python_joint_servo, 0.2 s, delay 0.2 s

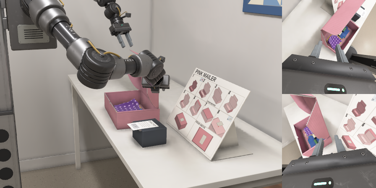R joints 30 56 -42 100 -41 7 49, 540 -263 994, 42 74 -52, 87 -49 0, 36. L joints 108 46 -120 113 -34 6 -90, 541 185 1115, 22 -54 -81, -92 -38 0, 44. Torso joints 870. Base. Camera -32 -1623 1412, 33 90 -29, 94 -34 1
right.servo_j([0.517, 0.983, -0.726, 1.752, -0.711, 0.118, 0.851])
right.gripper.move(0.036)
left.servo_j([1.879, 0.808, -2.099, 1.972, -0.587, 0.098, -1.571])
left.gripper.move(0.044)
torso.move(0.870)
base.move(0.000, 0.000, 0.000)

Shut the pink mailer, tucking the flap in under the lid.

right.servo_j([0.711, 0.904, -0.841, 1.481, -0.905, 0.345, 0.632])
left.servo_j([1.956, 0.601, -2.128, 1.778, -0.678, 0.341, -1.687])
torso.move(0.869)
